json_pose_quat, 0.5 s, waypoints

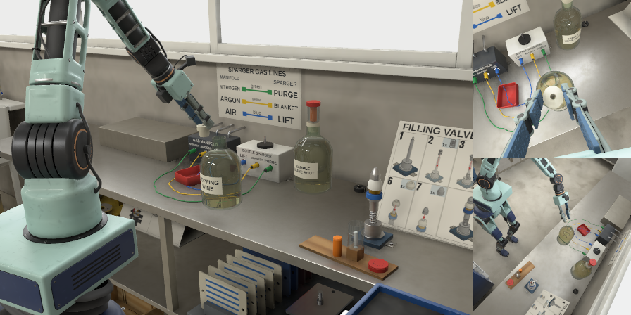R 638 73 1101, 57 -23 -79, -36 -93 1, 38. Camera -556 -679 1445, 84 45 -31, 46 -89 -4
{"arm": {"position": [0.638, 0.073, 1.101], "rotation": [0.062, 0.930, -0.173, 0.318], "gripper": 0.038}}

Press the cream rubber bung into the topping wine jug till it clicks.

{"arm": {"position": [0.690, 0.056, 1.085], "rotation": [0.065, 0.929, -0.180, 0.317], "gripper": 0.028}}
